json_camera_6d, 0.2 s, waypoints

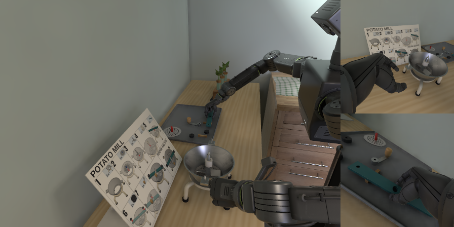R 250 18 1330, -1 97 24, -96 -8 27, 13, tips 13 22 104, 14 57 105, 5 37 53, -8 35 48, -18 34 43. L 150 203 579, 27 37 89, 94 10 -33, 23, tips 13 -14 104, 13 -64 105, 5 -36 62, -8 -34 56, -17 -33 50. Base. Camera 1498, -7 -88 -47
{"right": {"position": [0.250, 0.018, 1.330], "rotation": [-0.280, 0.231, -0.932, -0.960, -0.079, 0.269], "gripper": 0.013, "thumb": [0.013, 0.022, 0.104], "index": [0.014, 0.057, 0.105], "middle": [0.005, 0.037, 0.053], "ring": [-0.008, 0.035, 0.048], "little": [-0.018, 0.034, 0.043]}, "left": {"position": [0.150, 0.203, 0.579], "rotation": [0.210, -0.923, 0.323, 0.938, 0.097, -0.331], "gripper": 0.023, "thumb": [0.013, -0.014, 0.104], "index": [0.013, -0.064, 0.105], "middle": [0.005, -0.036, 0.062], "ring": [-0.008, -0.034, 0.056], "little": [-0.017, -0.033, 0.050]}, "base": [0.000, 0.000, 0.000]}

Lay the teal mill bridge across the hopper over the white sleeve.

{"right": {"position": [0.248, 0.005, 1.320], "rotation": [-0.280, 0.223, -0.934, -0.960, -0.077, 0.270], "gripper": 0.000, "thumb": [0.014, 0.039, 0.100], "index": [0.016, 0.039, 0.099], "middle": [0.005, 0.037, 0.053], "ring": [-0.009, 0.035, 0.049], "little": [-0.018, 0.034, 0.043]}, "left": {"position": [0.149, 0.203, 0.578], "rotation": [0.210, -0.923, 0.322, 0.938, 0.097, -0.331], "gripper": 0.023, "thumb": [0.012, -0.014, 0.104], "index": [0.013, -0.064, 0.105], "middle": [0.006, -0.036, 0.063], "ring": [-0.008, -0.034, 0.055], "little": [-0.018, -0.033, 0.050]}, "base": [0.000, 0.000, 0.000]}
